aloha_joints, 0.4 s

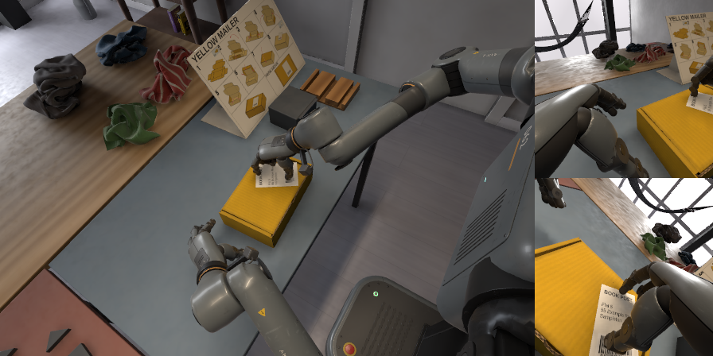R joints 33 46 -62 115 15 -65 63, 538 -59 95, 5 1 -100, 97 26 5, 42, tips 17 6 124, 27 86 125, 6 44 74, -13 40 66. L joints -6 26 -11 121 39 -56 25, 520 165 112, 7 -55 -84, -99 6 -12, 94, tips 17 8 123, 29 -102 125, 6 -102 124, -18 -103 121. Torso joints 731. Base. Camera 230 311 794, 37 -41 -83, -83 -55 -10
[-0.113, 0.448, -0.189, 2.117, 0.688, -0.983, 0.437, 0.98, 0.017, 0.008, 0.123, 0.029, -0.102, 0.125, 0.006, -0.102, 0.124, -0.018, -0.103, 0.121, 0.584, 0.800, -1.082, 2.005, 0.268, -1.135, 1.094, 0.43, 0.017, 0.006, 0.124, 0.027, 0.086, 0.125, 0.006, 0.044, 0.074, -0.013, 0.040, 0.066, 0.731, 0.000, 0.000, 0.000]

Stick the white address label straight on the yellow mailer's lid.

[-0.179, 0.343, -0.126, 2.046, 0.799, -0.894, 0.478, 0.99, 0.017, 0.009, 0.124, 0.029, -0.102, 0.125, 0.006, -0.102, 0.125, -0.018, -0.103, 0.121, 0.587, 0.805, -1.077, 2.009, 0.277, -1.137, 1.089, 0.43, 0.017, 0.006, 0.124, 0.027, 0.086, 0.125, 0.006, 0.044, 0.074, -0.013, 0.041, 0.066, 0.731, 0.000, 0.000, 0.000]
